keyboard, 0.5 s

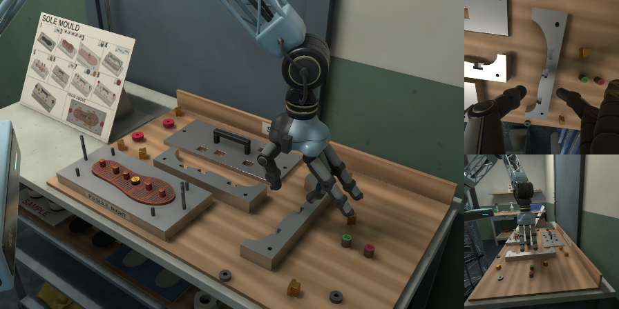R 126 611 804, -1 100 -1, 86 1 -51, 57, tips 0 -42 175, 30 123 159, 0 39 178, -30 125 157. Base. Camera 729, 0 55 84, 100 0 0

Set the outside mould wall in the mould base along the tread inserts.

> d11 f28 s4 e3
